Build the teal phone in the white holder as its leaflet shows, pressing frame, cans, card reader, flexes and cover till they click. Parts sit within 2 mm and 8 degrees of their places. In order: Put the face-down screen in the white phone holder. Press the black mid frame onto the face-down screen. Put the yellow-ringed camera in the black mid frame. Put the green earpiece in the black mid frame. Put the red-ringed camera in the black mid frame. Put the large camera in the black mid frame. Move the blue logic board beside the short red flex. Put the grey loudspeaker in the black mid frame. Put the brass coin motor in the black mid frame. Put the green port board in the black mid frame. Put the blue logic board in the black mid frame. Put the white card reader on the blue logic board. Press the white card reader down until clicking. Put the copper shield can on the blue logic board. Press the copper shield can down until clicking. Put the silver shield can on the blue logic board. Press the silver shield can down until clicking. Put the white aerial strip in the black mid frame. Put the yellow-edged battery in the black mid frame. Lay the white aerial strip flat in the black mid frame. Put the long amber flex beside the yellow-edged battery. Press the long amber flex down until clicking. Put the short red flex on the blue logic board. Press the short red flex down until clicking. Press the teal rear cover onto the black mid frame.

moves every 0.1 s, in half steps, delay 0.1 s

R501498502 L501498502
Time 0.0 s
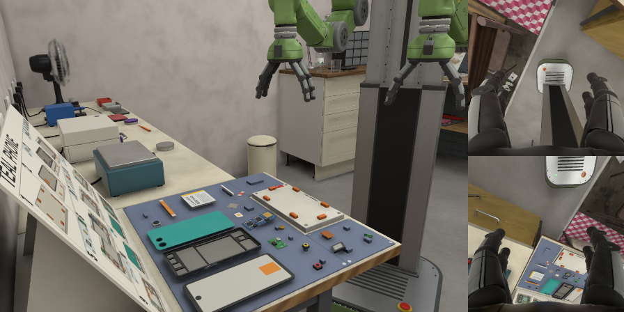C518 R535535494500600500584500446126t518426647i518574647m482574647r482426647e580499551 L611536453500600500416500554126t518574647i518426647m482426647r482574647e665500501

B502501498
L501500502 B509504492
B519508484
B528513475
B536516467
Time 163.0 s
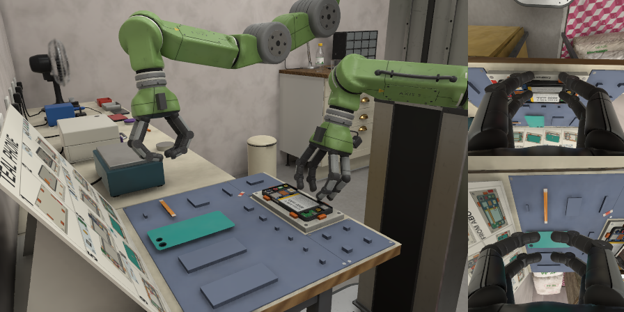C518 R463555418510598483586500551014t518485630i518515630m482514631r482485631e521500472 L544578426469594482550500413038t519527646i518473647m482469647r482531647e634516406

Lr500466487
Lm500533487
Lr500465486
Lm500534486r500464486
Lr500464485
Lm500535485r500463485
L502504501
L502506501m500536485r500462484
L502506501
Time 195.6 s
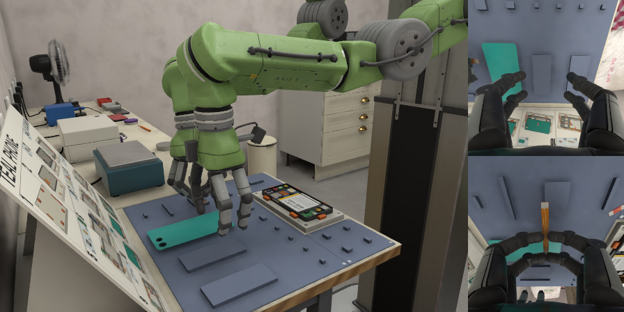C518 R484576417509598481587501550003t518490631i518510631m482506629r482494629e535514478 L493566378501600501550500413064t518540647i518460647m482460647r482540647e567504401

R639496490
R639502490
R637506491
R628510491
R612512491
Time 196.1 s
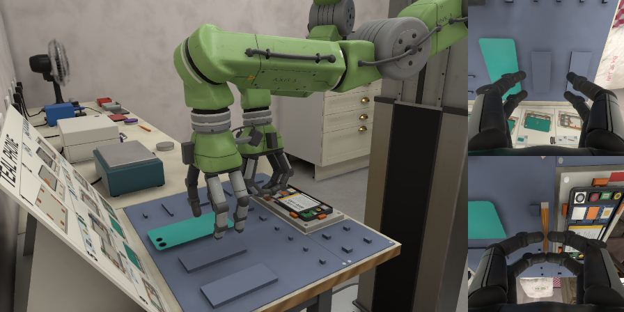C518 R519575415509598482587501550003t518490631i518510631m482506629r482494629e555520489 L492566377500600500550500413064t518540647i518460647m482460647r482540647e566503400

R579516494
R543518497499500497500
R520514500
hold
hold
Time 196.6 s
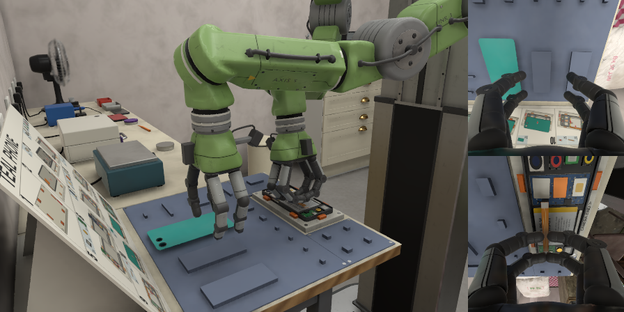C518 R533579414510598481587500550003t518490631i518510631m482506629r482494629e561521494 L492566377500600500550500413064t518540647i518460647m482460647r482540647e566503401

R503500499
hold
R503502499
R503504499497498501500
R503506499
R502506501t500502499i500495497m500497499r500503499
R502504501t500501500i500498499m500499500r500501500
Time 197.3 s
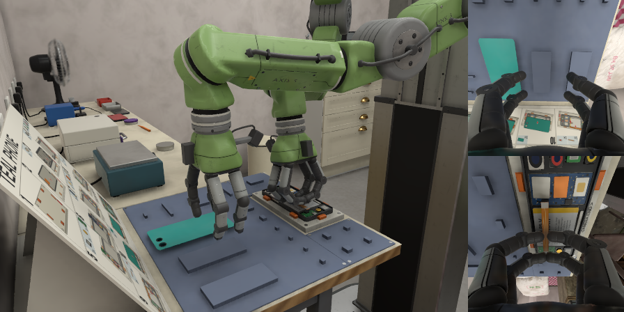C518 R533580414511597480586501551003t518490631i518510631m482506629r482494629e561522495 L492566377500600500550500413064t518540647i518460647m482460647r482540647e566503401

Rt500499500i500501500m500501500r500499500 L503500499
Rt500499500i500502500
Rt500498499i500503500m500502499r500498499
Rt500496500i500505500m500506500r500494500
Ri500503500m500506501
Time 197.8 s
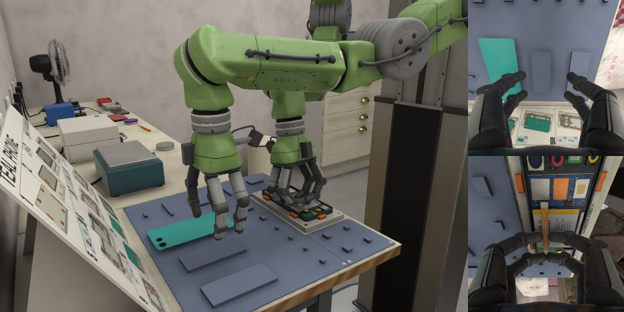C518 R533581414510597480586501550006t518489631i518511631m482507630r482492630e561522495 L492567377500600500550500413064t518540647i518460647m482460647r482540647e566503400

Rm500505501r500495501
hold
hold
R503496499m500501500
R502494501502500501500t500504500i500497500m500497500r500502500
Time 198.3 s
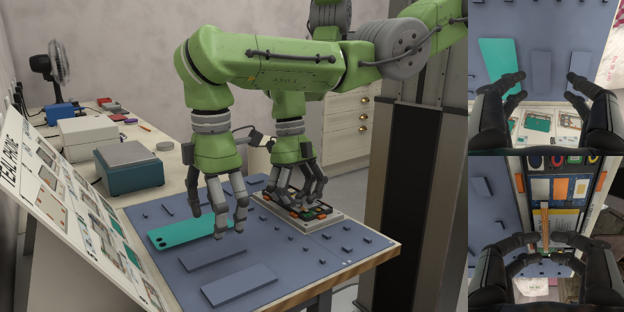C518 R533581414510597480586501550013t518485631i518514631m482514630r482486630e561522495 L492566377500600500550500413064t518540647i518460647m482460647r482540647e566503400

R495492511506500502500t500506500i500495500m500495500r500505500
R486494527509500504500i500495500
R478498543516500509500t500504500i500494500m500495500r500505500
R472502551522502514500t500504500i500494500m500495500r500505500
R474508545521502511500t500504500m500495500r500505500
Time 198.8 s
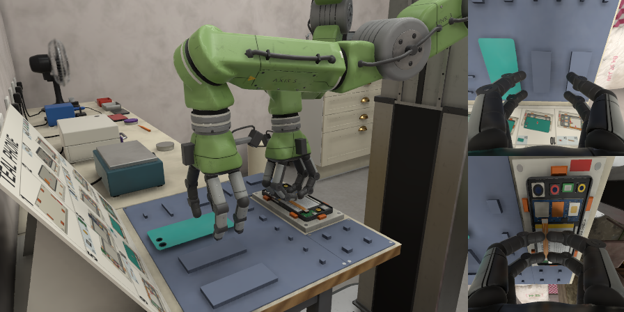C518 R529580421506599488586501550000t518492631i518508631m482508631r482491630e561521496 L492566377500600500550500413064t518540647i518460647m482460647r482540647e566503400

R481512533515500506500t500500499i500498498m500498499r500501499
R490512518t500502498i500495497m500496498r500504498
R498510506503500503500
R502512501
R504512500
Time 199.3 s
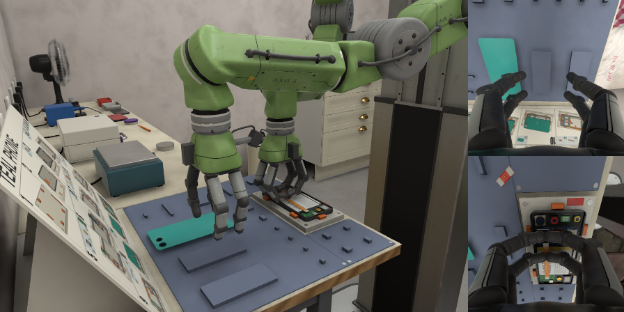C518 R525582427501600497587500550000t518493631i518505631m482506630r482493630e561521496 L492567377500600500550500413064t518540647i518460647m482460647r482540647e566503400

R504514500
R504518500t500504498i500494497m500494498r500506498
R504522500
R504526502
R504530502r500505498
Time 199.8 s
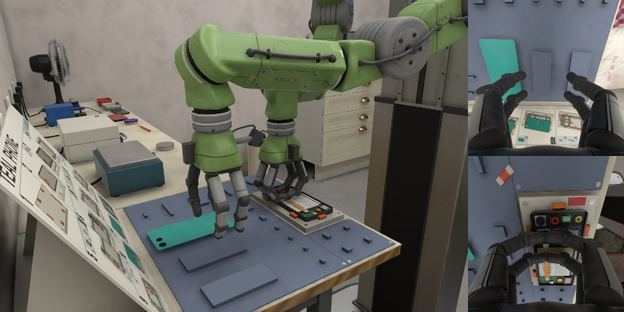C518 R525583427501600496587501550000t518494630i518505630m482506629r482494629e561521496 L492566377500600500550500413064t518540647i518460647m482460647r482540647e566503400

R504534502
hold
Rm500494499
hold
hold
R506514502
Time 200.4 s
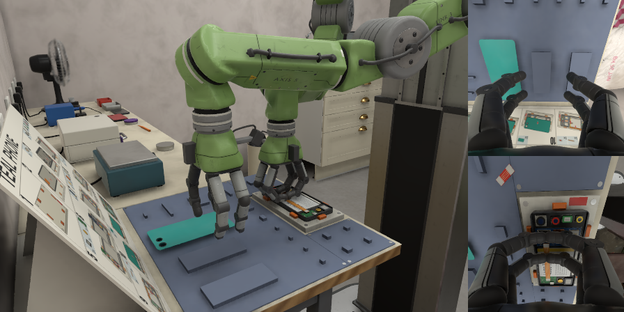C518 R524583427500600496587502550000t518494629i518506629m482506628r482494628e561521496 L492566377500600500550500413064t518540647i518460647m482460647r482540647e566503400

R503494503503502497500
R490476509501520494500t500501500i500498499m500498500r500502500
R474460515495542491500t500496500i500504500m500504501r500496500
R462464523491560490500t500493500i500508500m500508501r500493501
R453480528489570489500i500508501m500508501r500493501e498494506 Le498500499
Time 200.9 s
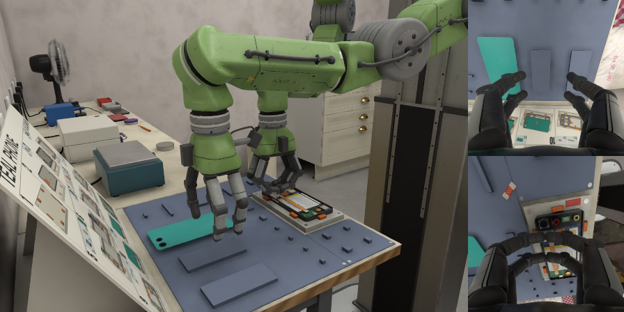C518 R519577429505600493597497526003t518490630i518509630m482509630r482491630e561520497 L492566377500600500550500413064t518540647i518460647m482460647r482540647e566503400

R446494529489574491500t500496501
R443500526488574493500i500503500
R446504525486568496500t500499500
R449506524488558497500
R461508520492540499500
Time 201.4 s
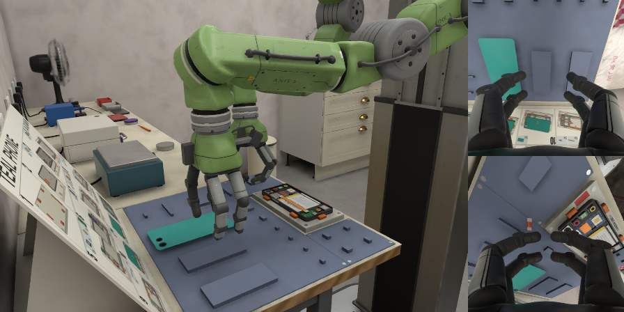C518 R506577436503598480595490470013t518486631i518514631m482514631r482486631e562521499 L492567377500600500550500413064t518540647i518460647m482460647r482540647e566504400

R472508514496522500500
R488506508
R498502504501502503500
hold
hold
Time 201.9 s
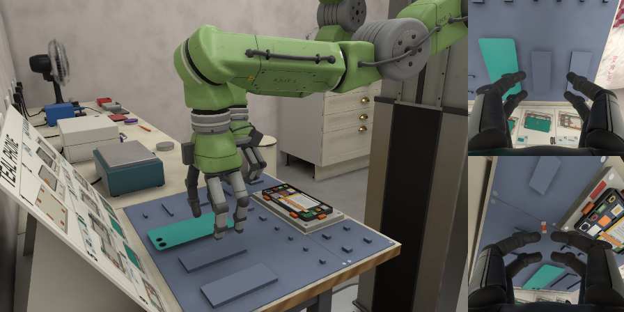C518 R501578438500597476589489456013t518486630i518514631m482514631r482486631e562522500 L492566377500600500550500413064t518540647i518460647m482460647r482540647e566504400

R502506496500498500500
R502514494500496500500
R502526496
R503532497500496500500
R503530499
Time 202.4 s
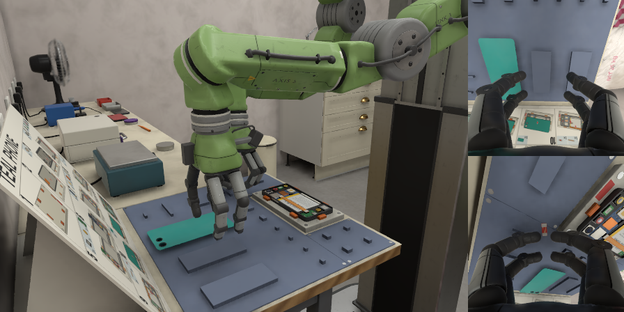C518 R501582438501597477590489458013t518486630i518514631m482514631r482486631e562522499 L492566377500600500550500413064t518540647i518460647m482460647r482540647e566504400

R503520499t500503500i500497500m500497500r500503500
R503510499t500505500i500495500m500495500r500505500
Ri500495500m500495500r500505500
Rt500503501i500495500m500494500r500505500
Rt500503501i500495500m500494500r500505500
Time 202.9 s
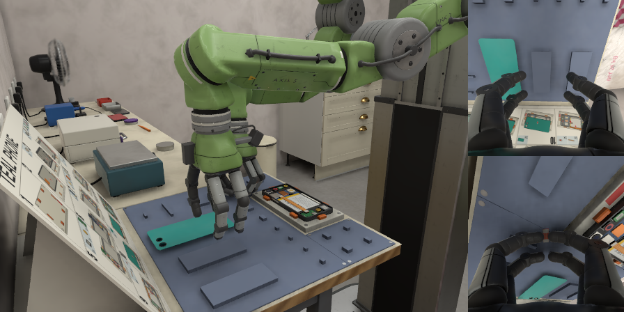C518 R500586438501597477591489459004t518490630i518510631m482510631r482490631e561523499 L492566377500600500550500413064t518540647i518460647m482460647r482540647e566503400

Rt500498500i500499499m500499499r500501499
Rt500500499i500496497m500498497r500503497
Rt500501499i500494496m500496497r500504497
Rt500502499i500495497
R503500499t500503499m500496498r500504498
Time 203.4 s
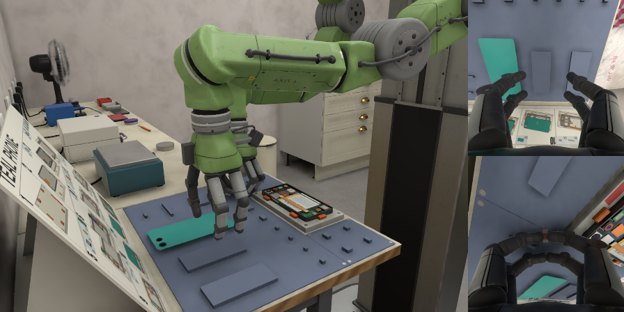C518 R501586437501597477591489459004t518490629i518509630m482506629r482494629e561523499 L492566377500600500550500413064t518540647i518460647m482460647r482540647e566504400

R503486499i500495498
R508470497499496502500
R529456488499478502500
R556456480500458500500t500504498i500494497m500496498r500504498
R575468473500440500500
